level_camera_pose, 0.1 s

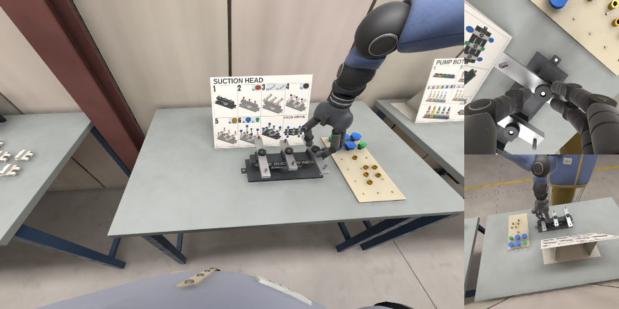R 304 449 428, 0 100 0, 61 0 -80, 30, tips 0 -27 177, 15 25 178, -15 25 178. Base. Camera 577, 0 76 66, 100 0 0
R576612357500600500561500420030t500500500i500500500m500500500 B500500500

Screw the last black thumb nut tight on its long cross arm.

R576612357500600500588500453030
